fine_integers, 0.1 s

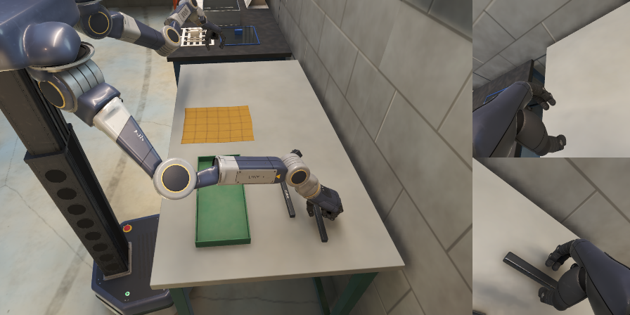R 664 -396 888, 0 0 -100, 97 -26 -1, 38, tips 15 20 124, 24 73 126, 6 74 125, -10 40 66, -22 39 60. L 557 616 1021, 0 0 -100, -98 -19 0, 54, tips 15 -12 124, 24 -81 125, 6 -81 125, -10 -41 66, -22 -39 60. Base. Camera 276 -849 1630, 19 71 -68, 96 -26 -1
66398,-39643,88836,-24889,-19105,50,3782,1513,2045,12414,2364,7301,12556,623,7352,12521,-983,4001,6569,-2159,3881,5968,55740,61583,102069,24228,-19942,-11,5410,1508,-1221,12436,2377,-8130,12539,587,-8133,12532,-977,-4053,6621,-2152,-3893,5990,0,0,0

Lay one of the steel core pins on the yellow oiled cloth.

66351,-39575,87750,-24905,-19108,33,3773,1515,2054,12415,2362,7306,12554,626,7357,12517,-986,3993,6569,-2056,3909,5938,55731,61592,102077,24226,-19941,-8,5401,1517,-1212,12435,2383,-8147,12540,585,-8150,12535,-982,-4082,6621,-2102,-3898,6024,-18,2,0
